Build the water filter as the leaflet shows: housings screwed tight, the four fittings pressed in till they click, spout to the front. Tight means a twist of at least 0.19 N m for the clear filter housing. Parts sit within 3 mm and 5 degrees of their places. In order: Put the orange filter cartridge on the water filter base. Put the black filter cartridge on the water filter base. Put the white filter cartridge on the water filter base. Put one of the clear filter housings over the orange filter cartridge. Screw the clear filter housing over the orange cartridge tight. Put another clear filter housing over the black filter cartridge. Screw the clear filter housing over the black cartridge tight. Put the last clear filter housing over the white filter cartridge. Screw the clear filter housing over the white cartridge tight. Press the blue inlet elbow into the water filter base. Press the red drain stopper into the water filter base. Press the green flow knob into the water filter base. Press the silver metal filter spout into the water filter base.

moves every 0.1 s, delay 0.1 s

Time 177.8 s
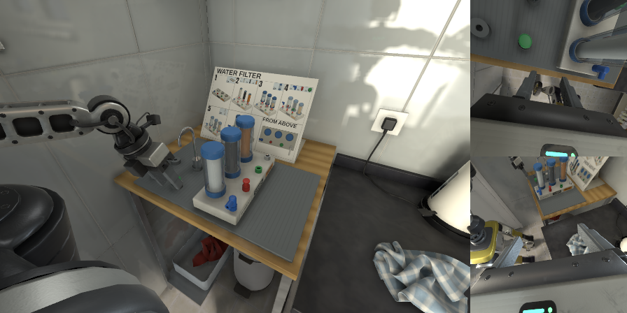C536 R592535267442559556565493576110e617551183 L459591348533592519585479452048e389528289 E541535

L491505516518502496500
L493505516518502496500e495504481
L493505516518502497500
L493504517518503497500
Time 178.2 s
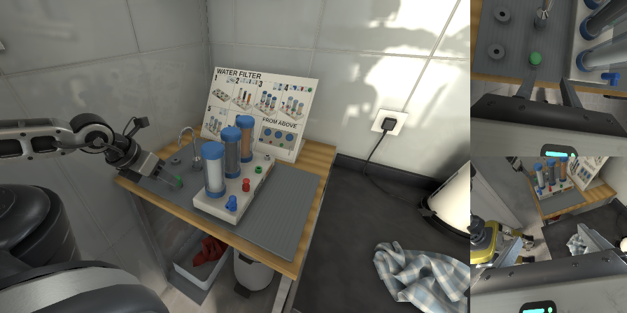C536 R592536267442559556565493576110e617551182 L456593355539582542582489444048e387529281 E541535

L493504516518503496500
L493504514517502496500
L495503511513502497500
L496502507508501498500
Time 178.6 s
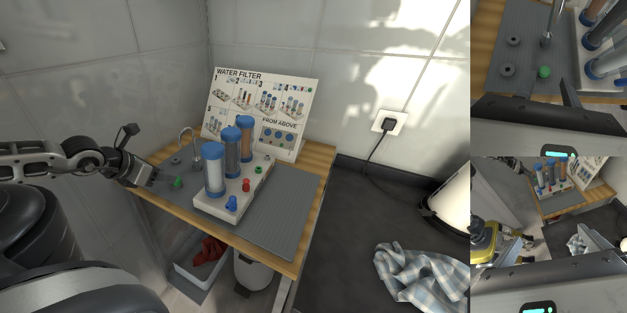C536 R592536267442559556565493576110e617551182 L453595361545568558580498440048e386532277 E541535

L498501503504500499500
hold
hold
hold
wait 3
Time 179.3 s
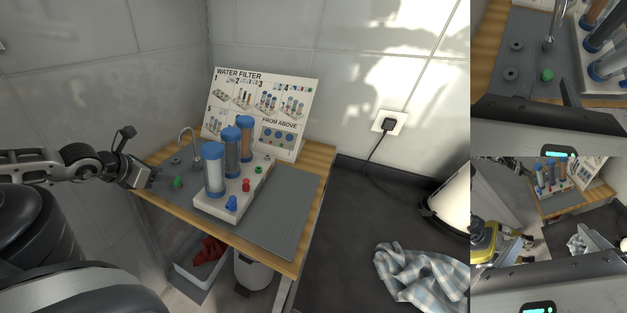C536 R592536267442559556565493576110e617551182 L452595362546565560580500440048e386533276 E541535

L504507505
L508515509
L509518511
L508517510
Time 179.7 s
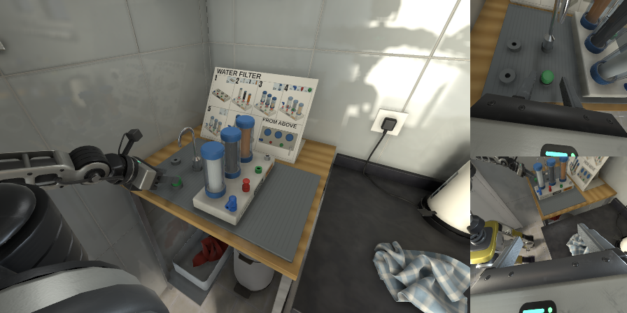C536 R592536267442559556565493576110e617551182 L455600365546565560580500439048e387537281 E541535

L506514508
L505510506
L503505503
hold
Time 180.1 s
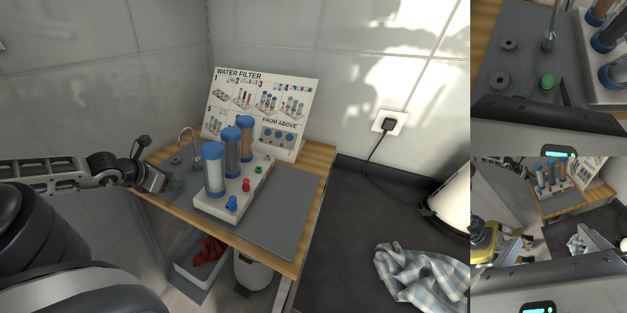C536 R592536267442559556565493576110e617551182 L457605368546565560580500439048e388541285 E541535

hold
L500500500500500500460
L500500500500500500460
L500500500500500500461
hold
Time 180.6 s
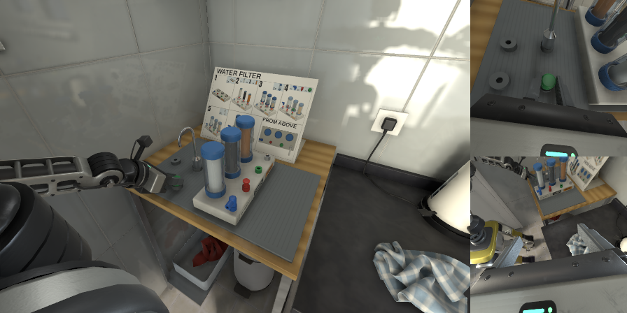C536 R592536267442559556565493576110e617551182 L457605368546565560580500440026e388541285 E541535

hold
hold
L500486500
L500470500
L502457499
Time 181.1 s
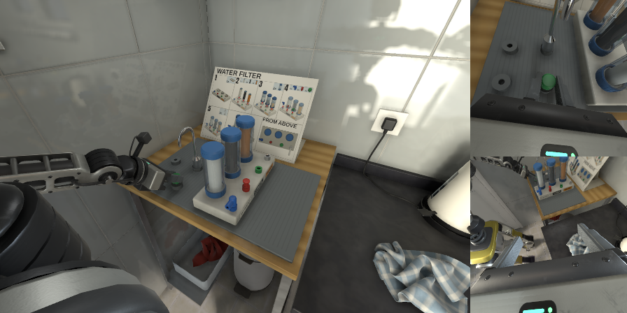C536 R592536267442559556565493576110e617551182 L457598368546565560580500440026e387538284 E541535

L503449500500499500500e497491490
L506448499500498500500
L509450499500497500500
L514457498500496500500
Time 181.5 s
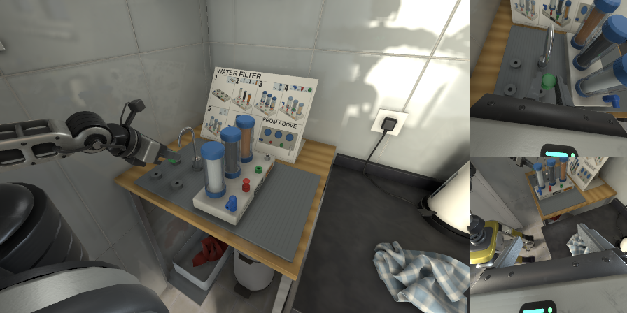C536 R592536267442559556565493576110e617551183 L460576368544566561581500442026e387535281 E541535

L517463498500496500500
L520470497500494500500
L524476496500493500500
L531482496500491500500
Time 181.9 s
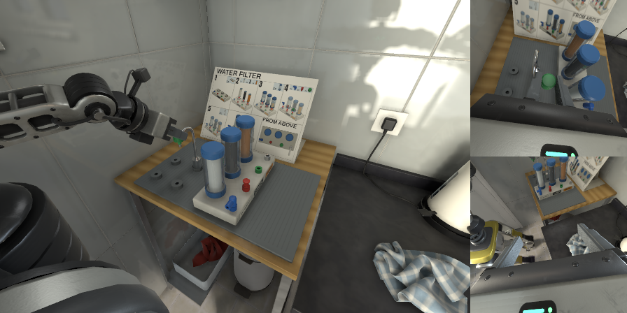C536 R592536267442559556565493576110e617551182 L468563366538566565586500449026e389534289 E541535

L538487496500489500500
L545491498500486500500
L549491501500484500500
L551491507500483500500
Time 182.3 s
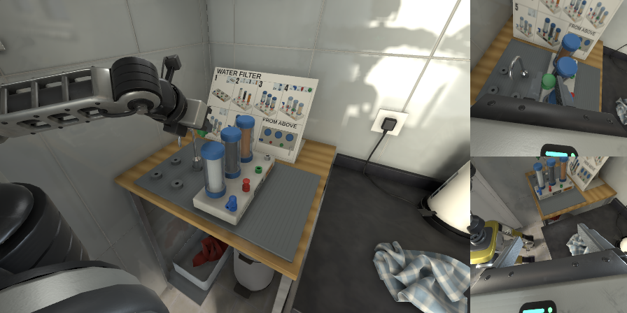C536 R592536267442560556565492576110e617551182 L487558365525566571594500467026e403534316 E541535

L550491511500484500500
Re500500499 L545493513500486500500e567497545
L538495514501487500500
L531502512501490500500
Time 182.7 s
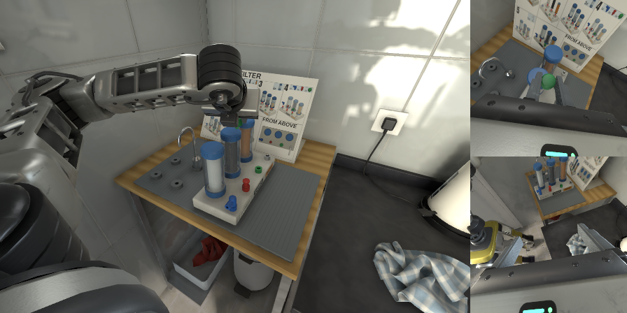C536 R592535267442560556565492576110e617550182 L506554371508566575599500489026e431533337 E541535

L525511510500492500500
L520520509500494500500
L517528508500495500500
L513537506500496500500
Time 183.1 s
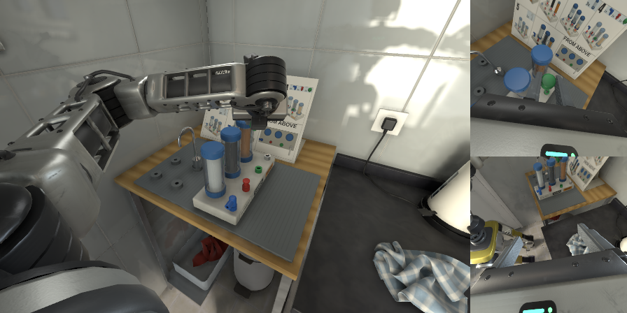C536 R592535267442560556565492576110e617550182 L516562375500566575600500499026e444536341 E541535

L510543505500497500500
L507549503500498500500
L504550501e505518499
L502542500e503513499
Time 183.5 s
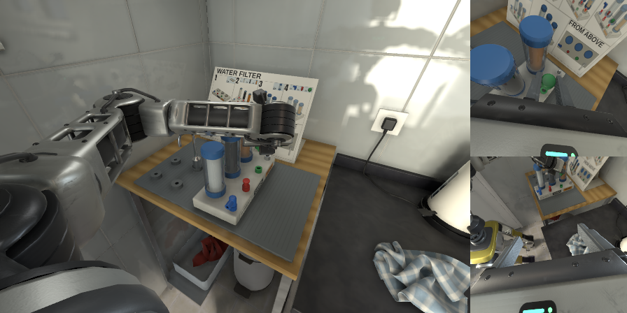C536 R592536267442559556565493576110e617550182 L519583376497566575600500503026e448544341 E541535

L500530500e501509499
L500515500
hold
L500500499
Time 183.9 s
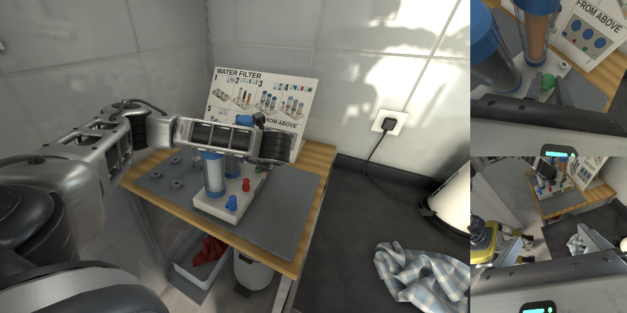C536 R592535267442559556565493576110e617550182 L519591376498566575600500503026e449546341 E541535

hold
L500500500
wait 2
L500504500
L500508500
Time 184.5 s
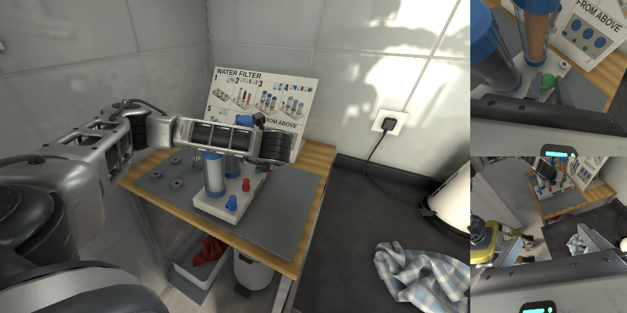C536 R592535267442559556565493576110e617550182 L519591376498566575600500503026e449547341 E541535

L500510500
L500510500
L500509500
L500509501
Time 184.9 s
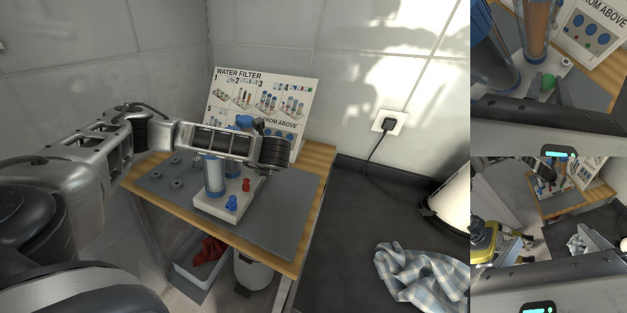C536 R592535267442559556565493576110e617550182 L519595376498566575600500503026e449548341 E541535

L500509501
L499512500
L499513500
L500511501
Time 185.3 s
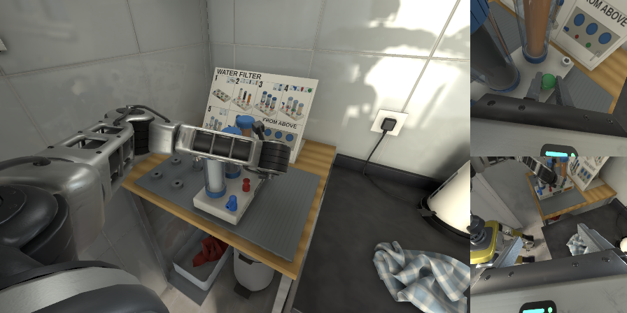C536 R592535267442559556565492576110e617550183 L519596377498564577600499503026e449549341 E541535

L500505500498500501500
L500499500
L500498500
hold
